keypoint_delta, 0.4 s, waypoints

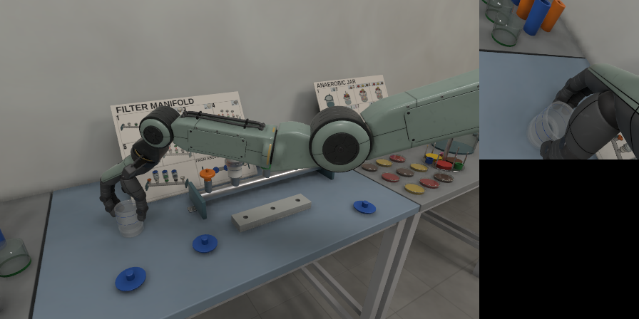R -280 414 566, 0 100 0, -93 0 38, 55, tips 19 17 149, 31 90 151, 8 92 149, -14 48 80. Camera 473, 0 43 90, 100 0 0

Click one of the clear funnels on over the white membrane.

R501491500481501507517501493t502529494i499488497m500485497r500500495
